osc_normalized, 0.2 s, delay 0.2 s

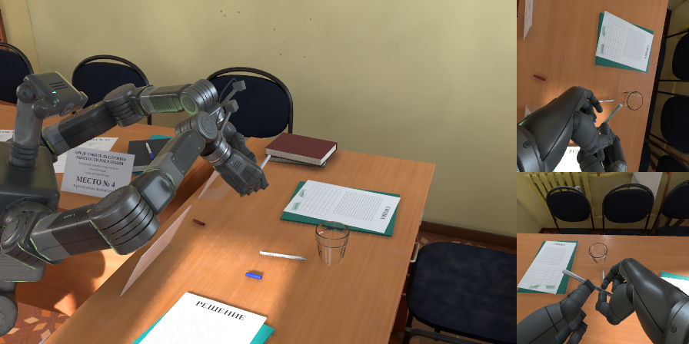R 616 -226 211, 35 52 -78, 55 -79 -28, 0, tips 17 37 106, 19 54 108, 7 45 63, -10 43 56, -22 42 51. L 637 -204 239, 29 -84 -45, -30 -53 79, 11, tips 17 -28 106, 17 -66 108, 6 -43 74, -10 -40 66, -21 -39 59. Camera 161 -1347 865, 35 82 -46, 92 -40 -1

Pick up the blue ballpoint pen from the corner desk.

[0.000, 0.000, 0.000, 0.000, 0.000, 0.000, 1.00, 0.000, 0.000, 0.000, 0.000, 0.000, 0.000, 0.000, 0.000, 0.000, 0.000, 0.000, 0.000, 0.000, 0.000, 0.000, 0.004, -0.009, -0.006, 0.000, 0.000, 0.000, 0.76, 0.000, 0.000, 0.000, 0.000, 0.000, 0.000, 0.000, 0.000, 0.000, 0.000, 0.000, 0.000, 0.000, 0.000, 0.000]
